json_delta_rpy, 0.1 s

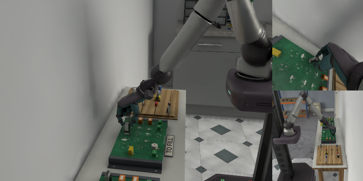R 537 204 54, 4 -1 -100, 100 -1 4, 10, tips 15 30 124, 16 65 125, 6 45 63, -10 43 56, -22 42 51. Base. Camera 347 1111 586, 15 -91 -39, -99 -17 -1

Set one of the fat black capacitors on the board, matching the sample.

{"arm": {"position": {"x": 0.2, "y": -0.9, "z": -1.5}, "grip": 0.00}}
